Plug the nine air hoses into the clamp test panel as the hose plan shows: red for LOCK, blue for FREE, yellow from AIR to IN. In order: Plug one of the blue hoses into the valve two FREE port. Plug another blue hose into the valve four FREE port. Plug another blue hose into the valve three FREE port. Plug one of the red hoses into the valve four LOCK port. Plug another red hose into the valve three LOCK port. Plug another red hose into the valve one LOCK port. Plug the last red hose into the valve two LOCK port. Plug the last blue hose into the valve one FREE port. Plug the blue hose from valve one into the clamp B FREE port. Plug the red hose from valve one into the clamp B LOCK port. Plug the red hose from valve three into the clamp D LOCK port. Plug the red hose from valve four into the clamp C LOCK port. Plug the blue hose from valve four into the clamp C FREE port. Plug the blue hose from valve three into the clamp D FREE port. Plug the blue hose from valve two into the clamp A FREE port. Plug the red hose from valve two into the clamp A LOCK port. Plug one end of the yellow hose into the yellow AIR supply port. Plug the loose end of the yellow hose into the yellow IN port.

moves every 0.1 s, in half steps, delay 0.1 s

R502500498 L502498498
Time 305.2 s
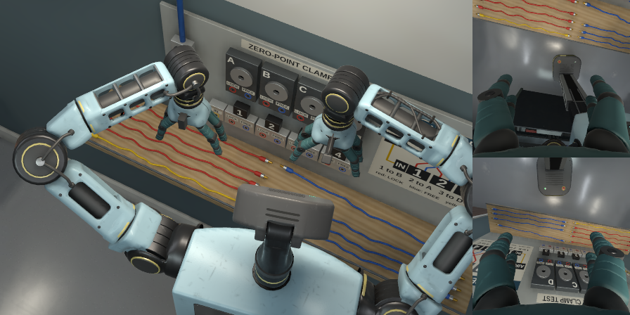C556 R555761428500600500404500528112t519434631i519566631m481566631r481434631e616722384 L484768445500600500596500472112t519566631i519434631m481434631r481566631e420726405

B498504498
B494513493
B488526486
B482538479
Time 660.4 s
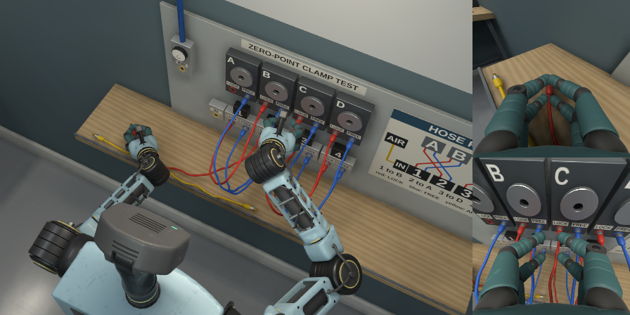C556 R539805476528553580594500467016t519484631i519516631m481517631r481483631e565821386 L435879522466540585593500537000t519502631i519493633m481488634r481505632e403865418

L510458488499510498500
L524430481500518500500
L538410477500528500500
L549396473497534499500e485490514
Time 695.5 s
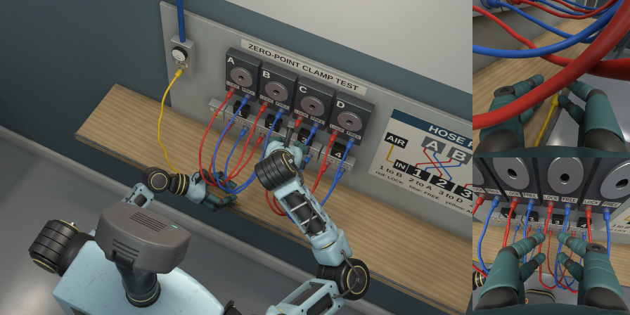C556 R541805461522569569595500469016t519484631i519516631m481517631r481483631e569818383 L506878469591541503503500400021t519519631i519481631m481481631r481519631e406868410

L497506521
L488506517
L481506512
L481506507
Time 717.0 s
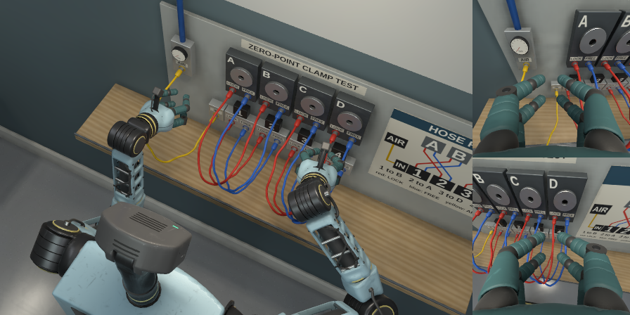C556 R558792444525557578595500469016t519484631i519516631m481517631r481483631e581815363 L471801494545540579587500450017t519517631i519483631m481483631r481517632e436854430

L476440474496492502500
L486466485
hold
hold
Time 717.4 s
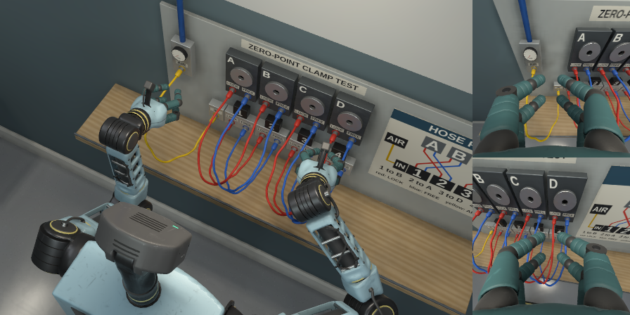C556 R558792444525557578595500469016t519484631i519516631m481517631r481483631e581815363 L468792490542542581589500454017t519517631i519483631m481483631r481517632e441845438

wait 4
R495498498 L495498498
hold
hold
hold
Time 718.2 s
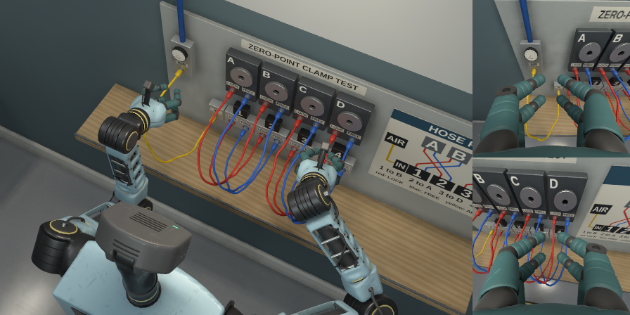C556 R558792444525557578595500469016t519484631i519516631m481517631r481483631e581815364 L467792490541542581589500454017t519517631i519483631m481483631r481517632e441844438

R497498499 L497500499
hold
hold
hold
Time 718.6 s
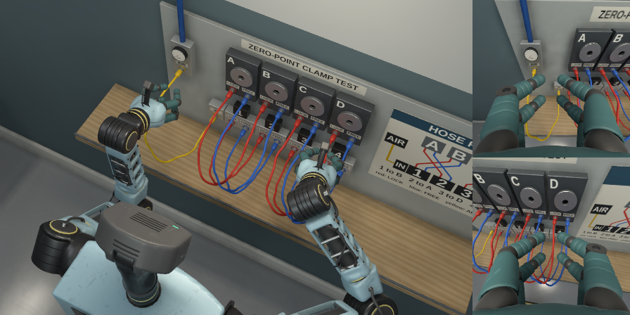C556 R558792444525557578595500469016t519484631i519516631m481517631r481483631e581815364 L467792490541542581589500454017t519517631i519483631m481483631r481517632e441844438

hold
hold
hold
hold
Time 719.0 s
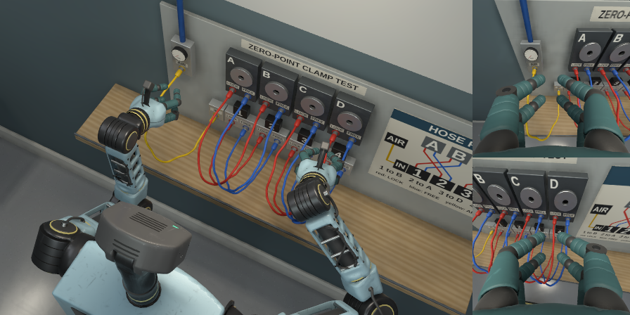C556 R558792444525557578595500469016t519484631i519516631m481517631r481483631e581815364 L467792490541542581589500454017t519517631i519483631m481483631r481517632e441844438

done
